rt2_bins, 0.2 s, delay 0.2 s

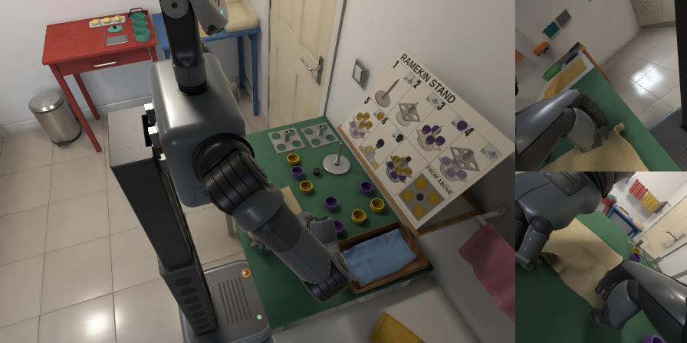R 342 -41 17, 1 1 -100, -1 100 1, 27, tips 16 24 124, 26 69 126, 6 66 125, -14 66 121. L 184 -34 15, 0 -1 -100, 1 100 -1, 3, tips 19 -42 120, 25 -61 123, 6 -63 124, -14 -66 121. Base. Camera 6 -607 1148, 18 62 -77, 95 -30 -1

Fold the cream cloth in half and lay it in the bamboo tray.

0 128 127 128 128 128 128 203 128 129 128 128 126 127 128 128 128 128 128 128 128 127 128 128 128 128 186 127 131 129 128 126 128 128 130 128 128 128 128 128 128 128
